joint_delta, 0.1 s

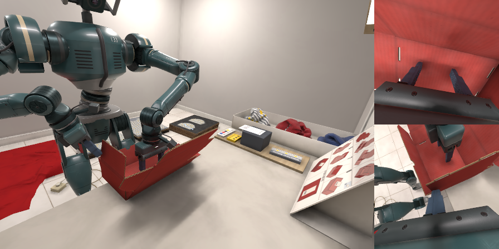R joints 26 52 -42 127 -110 75 -26, 351 -134 910, 9 48 -87, 99 -17 0, 0. L joints 80 13 -113 86 -99 64 -101, 433 23 815, 1 0 -100, 4 -100 0, 70. Torso joints 439. Base. Camera 889 -302 1223, -63 69 -37, 72 69 7

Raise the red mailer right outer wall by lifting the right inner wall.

R484538537502542495469500 L493497494495497497499501 T499
